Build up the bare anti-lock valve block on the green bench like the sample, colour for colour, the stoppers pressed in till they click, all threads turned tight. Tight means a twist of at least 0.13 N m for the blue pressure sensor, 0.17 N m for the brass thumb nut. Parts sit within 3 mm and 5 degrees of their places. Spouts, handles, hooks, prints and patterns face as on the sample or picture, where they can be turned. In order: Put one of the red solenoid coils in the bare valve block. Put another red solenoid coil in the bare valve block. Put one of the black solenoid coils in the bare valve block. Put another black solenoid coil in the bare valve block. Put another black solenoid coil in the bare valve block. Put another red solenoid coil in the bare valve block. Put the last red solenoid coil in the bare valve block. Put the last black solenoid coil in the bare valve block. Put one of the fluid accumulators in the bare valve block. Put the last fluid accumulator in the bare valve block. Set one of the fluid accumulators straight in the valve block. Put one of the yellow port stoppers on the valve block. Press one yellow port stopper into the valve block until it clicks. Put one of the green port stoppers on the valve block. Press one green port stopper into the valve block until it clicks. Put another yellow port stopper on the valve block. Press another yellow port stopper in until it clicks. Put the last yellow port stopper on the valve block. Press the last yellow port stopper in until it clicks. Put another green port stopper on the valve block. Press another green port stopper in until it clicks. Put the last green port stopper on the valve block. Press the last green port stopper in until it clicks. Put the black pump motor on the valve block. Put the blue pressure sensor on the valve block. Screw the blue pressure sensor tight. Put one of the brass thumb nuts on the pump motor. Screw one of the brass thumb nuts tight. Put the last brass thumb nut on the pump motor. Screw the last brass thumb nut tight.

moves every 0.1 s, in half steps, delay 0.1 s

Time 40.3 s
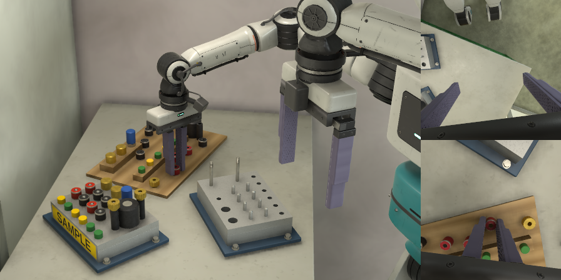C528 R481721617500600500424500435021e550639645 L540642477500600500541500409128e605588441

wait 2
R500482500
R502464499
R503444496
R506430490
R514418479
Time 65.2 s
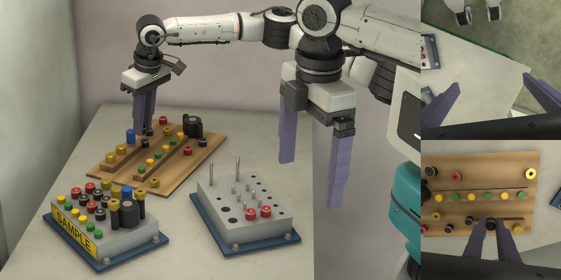C528 R462697631488599508440499420021e544635640 L540642477500600500541500409128e605588442

R557456433501506497500
R562474426499506498500
R567488421499506498500
R568496418499506498500
R568500418499508498500
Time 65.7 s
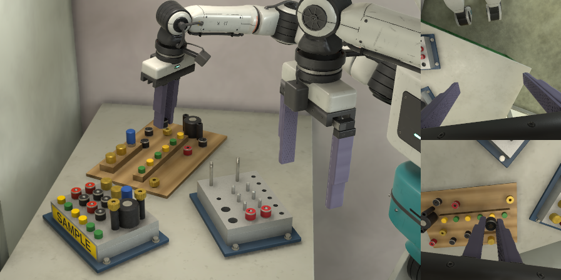C528 R478688611489599510435500424021e549635644 L540642477500600500541500409128e605588442

R568502420499508498500e503492501
R568504418496506497500
R568502418496506497500
R569502418498506496500
R569502418499506498500
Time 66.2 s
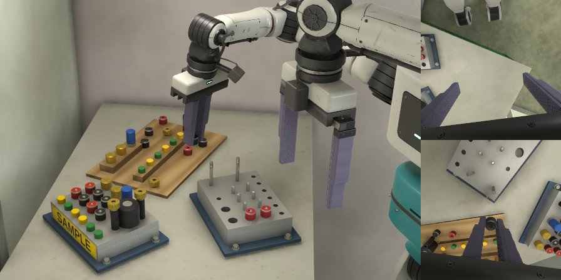C528 R497688590489599510430500429021e547633642 L540642477500600500541500409128e605588442

R568506418499506498500
R566510419499506498500e471478468
R565518422499506498500e470474461
R562530426499506498500
R548542442499506498500
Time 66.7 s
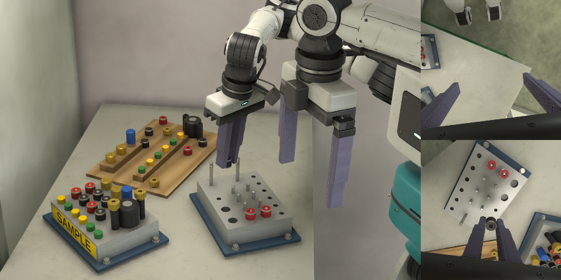C528 R515691569490599511426500433021e539628633 L540642477500600500541500409128e605588442

R533550460497504499500
R516546480497504499500
R507536492
R501520497
hold
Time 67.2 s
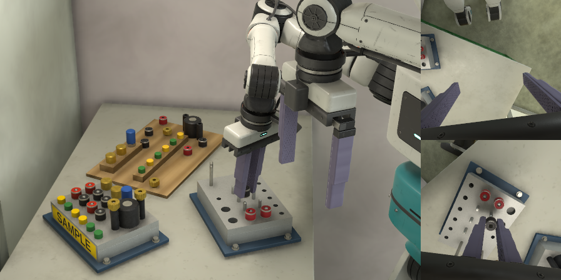C528 R521702561491599511423500436021e536630628 L540642477500600500541500409128e605588442

hold
hold
R500502500
R502506499
R503510501
R500510500
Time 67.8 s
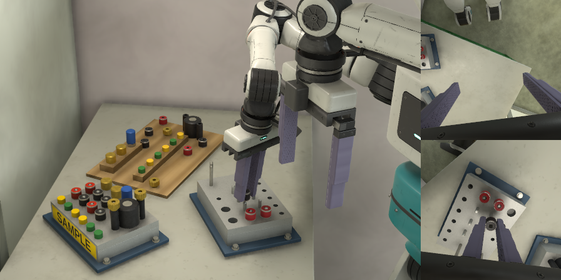C528 R521703561491599511424500435021e536630628 L540642477500600500541500409128e605588442

R500510500
R500510500
R500510500
R500510500
R500510500
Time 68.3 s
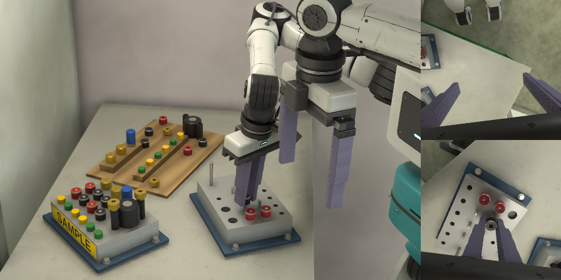C528 R521706561491599511424500435021e535631628 L540642477500600500541500409128e605588442

R500508500
R500508500
R500510500
R500510500
R500510500
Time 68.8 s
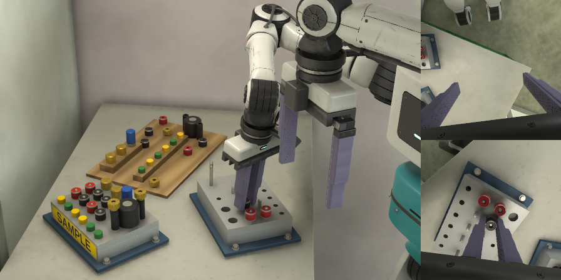C528 R521708561491599510424500435021e535632628 L540642477500600500541500409128e605588442

R500508500
hold
hold
R500500500499500498510
R500500500499500498508
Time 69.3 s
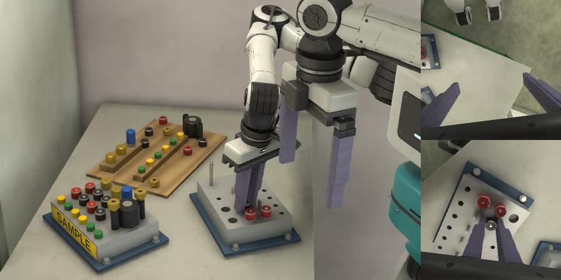C528 R521709561491599510424500435021e535633628 L540642477500600500541500409128e605588442

R500500500500500500500
hold
hold
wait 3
R500480500e503486501
R499460503500502500500
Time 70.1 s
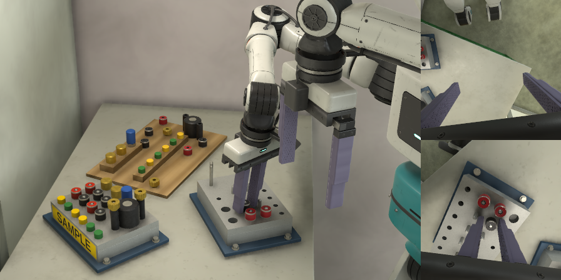C528 R521709561491599510424500435029e535631628 L540642477500600500541500409128e605588442

R498442513500508500500
R493432529499516498500
R486438558496524497500
R481452583496528497504
R476470599498530496500
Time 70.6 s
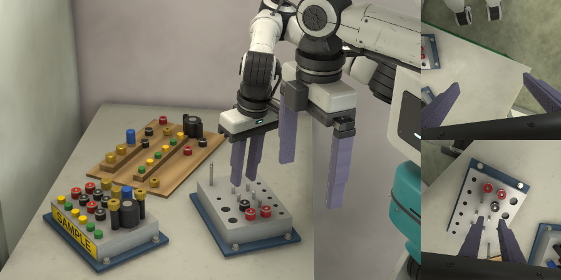C528 R519693570493599509415499447029e544631639 L540642477500600500541500409128e605588441

R474484605499530498500
R474494605499530498500
R475500606499530498500
R473502607497530499500
R473502605498530501500
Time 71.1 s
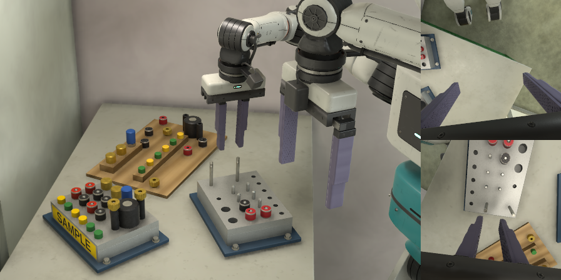C528 R512690599498600507404500473033e560642652 L540642477500600500541500409128e605588441

R473502605500530500500
R473502605500530500500
R473502605498530501500e528520510
R472504604498530501500e521520505
R472514604498530501500e514518504
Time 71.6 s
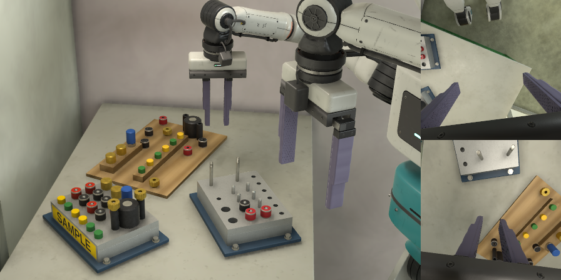C528 R505690627500600504400500501033e569648656 L540642477500600500541500409128e605588441

R471528599498530501500
R477550587498530501500
R480570572499528503500
R485578549499526503500
R490574528501522502500
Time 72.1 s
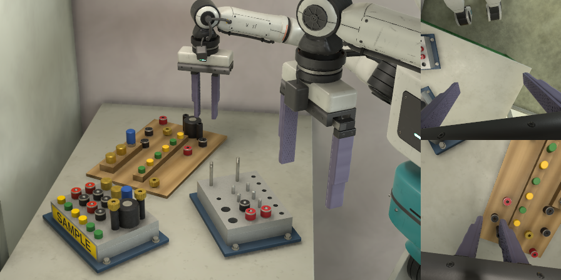C528 R499703651501600500404501529033e572650657 L540642477500600500541500409128e605588441

R494560510501516502500
R496542502499510503500
R500522500
R500506500
hold
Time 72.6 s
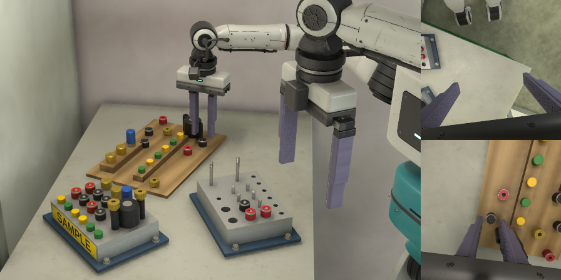C528 R498715653500600500408500539033e573650658 L540642477500600500541500409128e605588441

hold
hold
R499508498
R499516498
R500518500
R500518500
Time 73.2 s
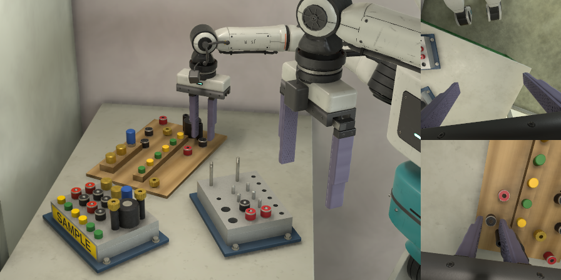C528 R498717653500600500408500539033e573650658 L540642477500600500541500409128e605588442

R500518500
R500518500
R500512500
hold
hold
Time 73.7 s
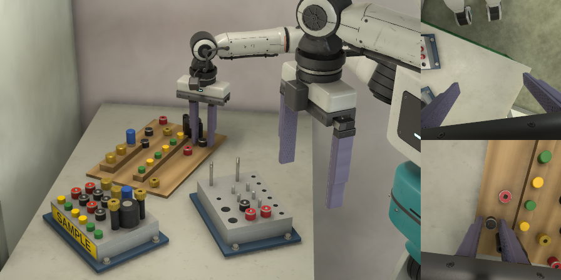C528 R498721653500600500408500539033e573650658 L540642477500600500541500409128e605588442

R500498500500500500479
hold
hold
hold
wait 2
R500482500
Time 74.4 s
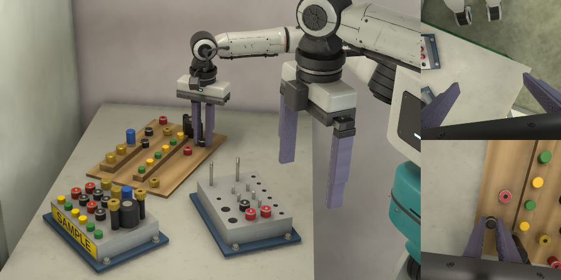C528 R498721653500600500408500539021e573650658 L540642477500600500541500409128e605588442

R501460497
R502438495e499508498
R503422489502502499500
R509410475
R516408458
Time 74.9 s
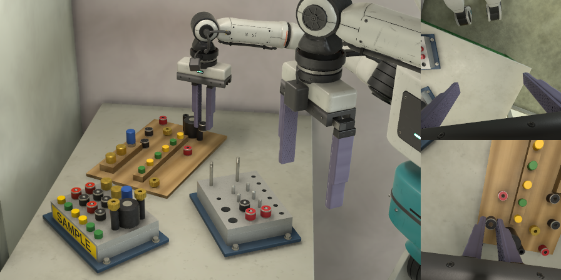C528 R499703650500600500408500540021e572650657 L540642477500600500541500409128e605588442

R523420438
R528436421499502498500
R532460408
R535478400
R537492396
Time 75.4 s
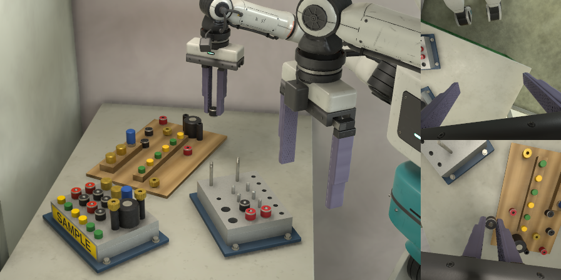C528 R506688628500600501408499540021e570648657 L540642477500600500541500409128e605588442

R536500394497502499500
R536502394
R536502394
R538502393497502499500
R538502393
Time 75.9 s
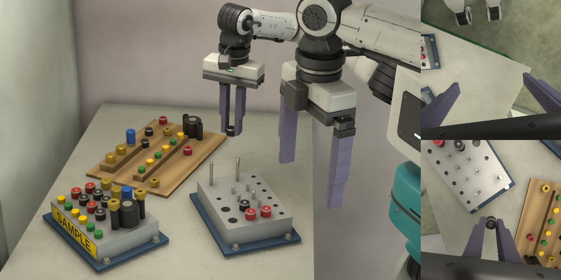C528 R517688600499600501409499542021e563644654 L540642477500600500541500409128e605588442

R536504394e452464469
R535506393e446456463
R536516394497502499500e444454455
R536528401
R529542419496502497500
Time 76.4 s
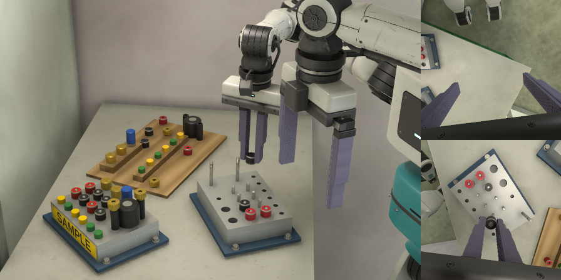C528 R526691572499600501410498543021e549633643 L540642477500600500541500409128e605588442

R521554441
R512552467
R504540486
R501522497
hold
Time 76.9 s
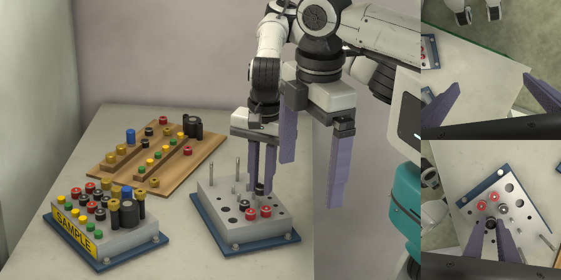C528 R529702564500600500410500543021e543633638 L540642477500600500541500409128e605588442

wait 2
R500502500
R497506499
R499510498
R500510500
R500510500
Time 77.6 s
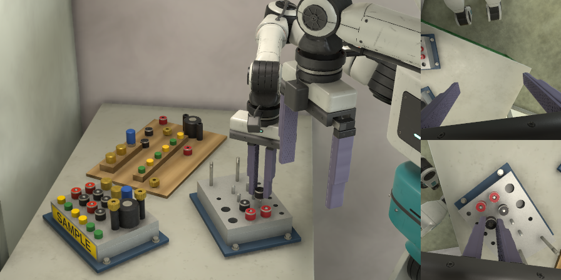C528 R529704564500600500410500543021e543633638 L540642477500600500541500409128e605588442

R500510500
R500510500
R500510500
R500510500
R500508500
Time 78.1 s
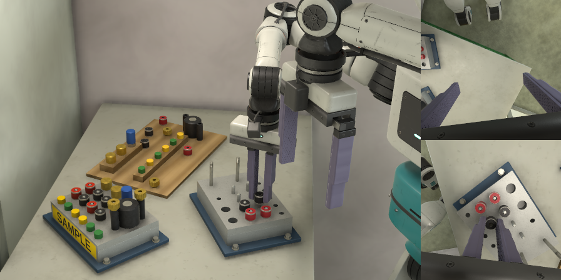C528 R529706564500600500410500543021e543634638 L540642477500600500541500409128e605588442

R500508500
R500510500
R500512500
R500510500
R500506500
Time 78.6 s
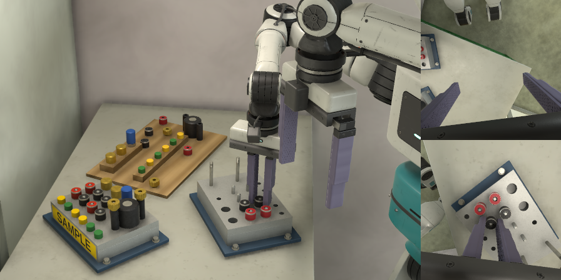C528 R529709564500600500410500543021e543635638 L540642477500600500541500409128e605588442

R500504500
hold
hold
R500502500500500500510
R500500500500500500505
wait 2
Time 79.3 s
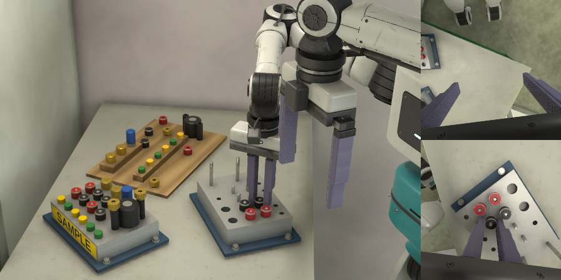C528 R529709564500600500410500543031e543635638 L540642477500600500541500409128e605588442

hold
hold
hold
R500482500
R498460501
R490440510498506501500
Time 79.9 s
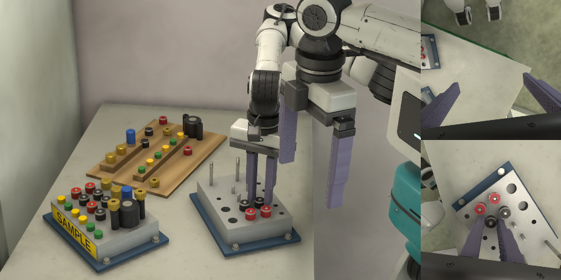C528 R529705564500600500410500543026e543634638 L540642477500600500541500409128e605588442

R479430525498510501500
R462436548496512502500
R446450568495512503507
R437470581495514503500
R433486586495514503500
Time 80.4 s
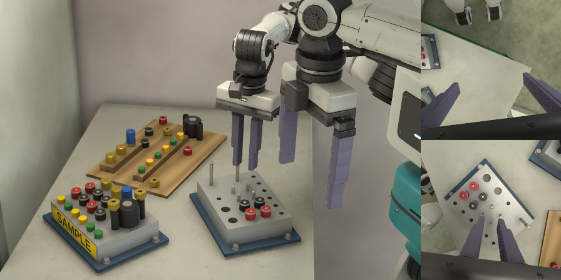C528 R518690578498600495415501553026e553637647 L540642477500600500541500409128e605588442

R431496587497514504500
R431498587497514504500
R429500588497514506500
R429502588497514506500
R429502588498514505500
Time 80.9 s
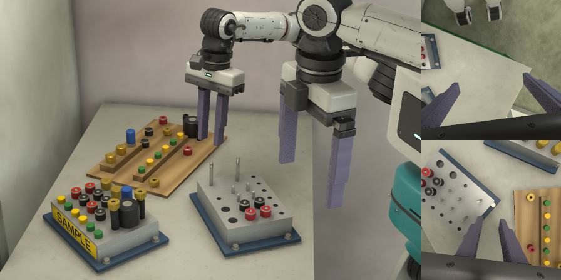C528 R499689602493599491423501564033e561643653 L540642477500600500541500409128e605588441

R429500588498514505500
R429500588497514506500
R428500586497514506500
R428502586497514506500
R428504586498514505500e476480485 Le502500499
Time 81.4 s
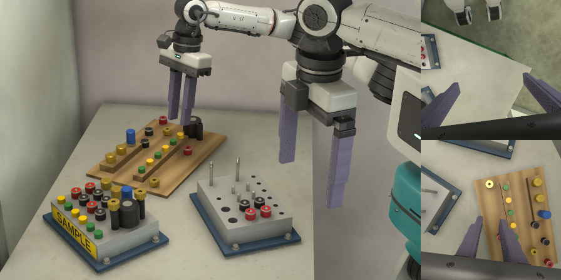C528 R480690626488599487432501573033e559642651 L540642477500600500541500409128e605588442

R428514586499516507500
R429522583498516508500
R439550573499514507500
R446568561499514507500
R461578541499512507500
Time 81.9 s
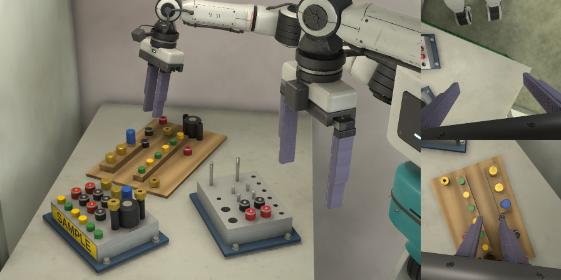C528 R463700647482597486443501582033e550638645 L540642477500600500541500409128e605588442

R476576522499512507500
R487562509500508504500
R495542503499504503500
R497522499501502502500
hold
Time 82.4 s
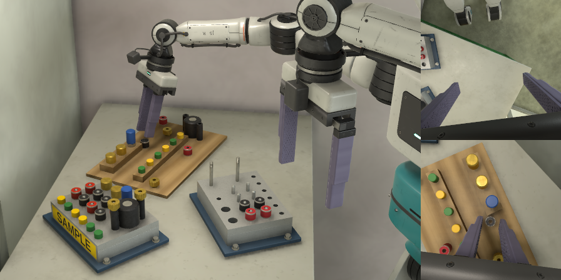C528 R460714651478597487448500585033e548642644 L540642477500600500541500409128e605588442

hold
hold
R499508498
R499516498498500501500
R499520498
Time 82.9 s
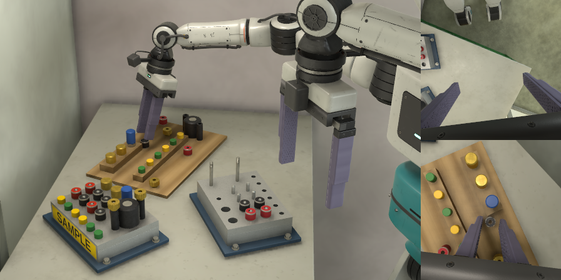C528 R460715650478597487448500585033e548642644 L540642477500600500541500409128e605588442

R500522500
R500522500
R500522500
hold
R500504500
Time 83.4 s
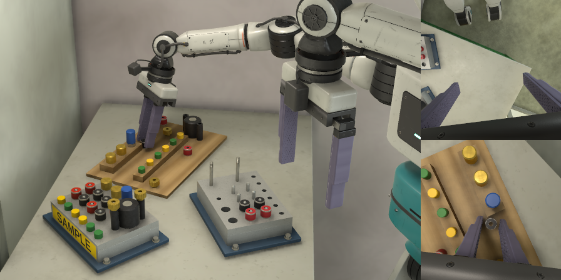C528 R460721650478597486448500585033e547644643 L540642477500600500541500409128e605588442

hold
R500500500500500500479
hold
hold
hold
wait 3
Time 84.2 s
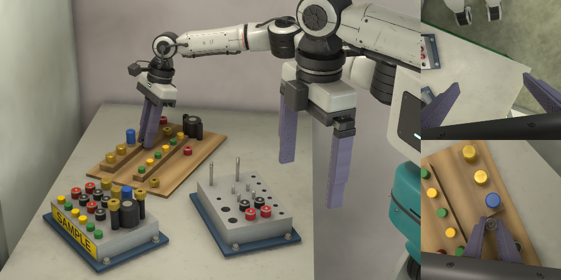C528 R460721650478596486448500585021e547644643 L540642477500600500541500409128e605588442

hold
R500484500
R502464499500498500500
R503442496500492500500
R505424493500486500500
R513412482500480500500
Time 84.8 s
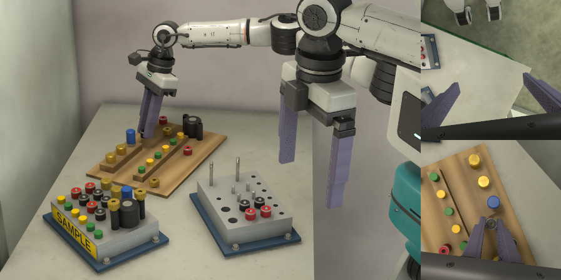C528 R460709649478596485443500582021e549641644 L540642477500600500541500409128e605588442

R522410470502478499500
R534418453501476497500
R544432438499476498500
R553454426499476498500
R559472419499474498500
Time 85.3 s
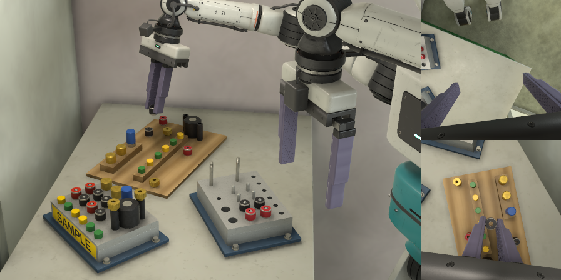C528 R470689636482597482427499568021e556640650 L540642477500600500541500409128e605588442

R562488412497474499500
R561496411497476499500
R563502410499476498500
R563502410498474496500
R565502409496474497500
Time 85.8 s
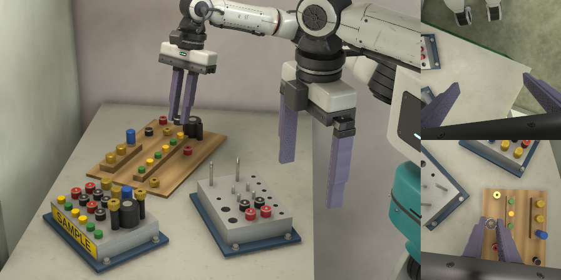C528 R487687612486597478413499549021e563644654 L540642477500600500541500409128e605588442

R564502411497476499500
R564502411499476498500
R563502410498474496500
R563506410498474496500
R562510412499476498500
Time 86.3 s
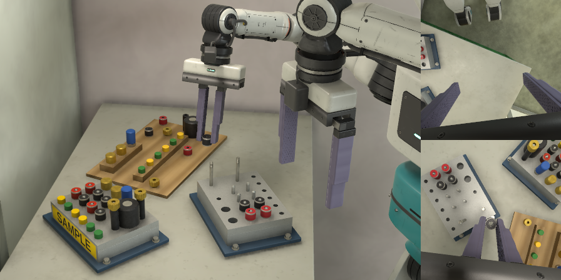C528 R504688588492597476404499527021e562643653 L540642477500600500541500409128e605588442

R561520415497476499500
R557530420497476499500
R544544438499478498500e484488491 Le502500499
R530552459499482498500
R517548477497486499500
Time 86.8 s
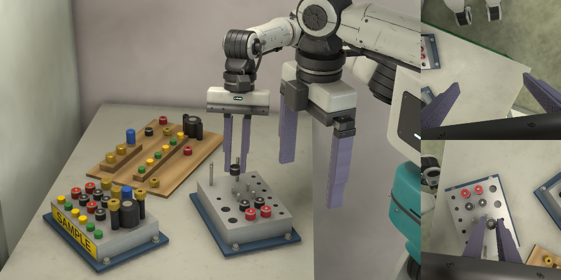C528 R517697570498597475400500507021e558641651 L540642477500600500541500409128e605588442

R509538491500492500500
R502520499500496500500
hold
hold
hold
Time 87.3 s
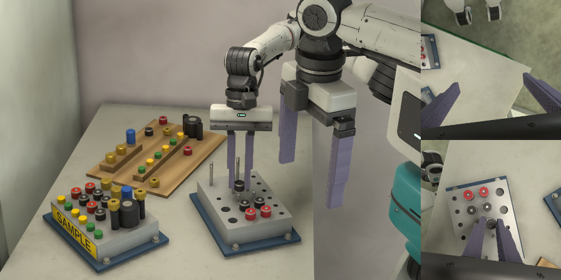C528 R518702569499597474400500503021e558641651 L540642477500600500541500409128e605588442

R500502500
R500506500
R500510500
R500510500
R500510500
R500510500
